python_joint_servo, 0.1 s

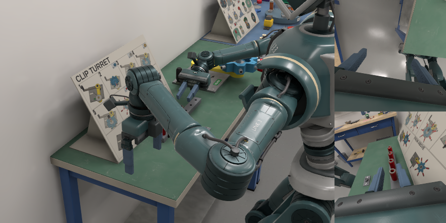R joints 57 46 -76 87 144 -53 89, 462 -65 86, -9 95 -31, 100 9 0, 31. L joints 111 98 -99 125 -85 101 -152, 301 418 181, 1 0 -100, 0 -100 0, 110. Torso joints 413. Base. Camera -195 1113 798, 46 -74 -50, -85 -53 1
right.servo_j([0.999, 0.800, -1.330, 1.517, 2.509, -0.931, 1.561])
right.gripper.move(0.031)
left.servo_j([1.946, 1.704, -1.731, 2.182, -1.490, 1.764, -2.651])
left.gripper.move(0.110)
torso.move(0.413)
base.move(0.000, 0.000, 0.000)

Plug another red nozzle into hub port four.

right.servo_j([0.994, 0.800, -1.331, 1.520, 2.504, -0.917, 1.560])
